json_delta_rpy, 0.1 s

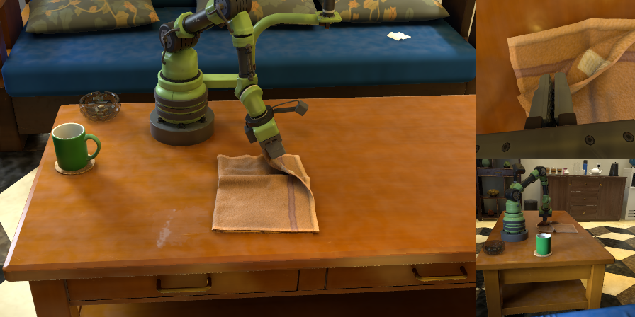R 220 232 62, -2 41 -91, 100 5 0, 4. Camera 1489 35 866, -84 7 -54, 7 100 1

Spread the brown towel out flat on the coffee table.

{"arm": {"position": {"x": 8.7, "y": -15.6, "z": -0.2}, "rotation": {"roll": 0.2, "pitch": 0.1, "yaw": -0.1}}}
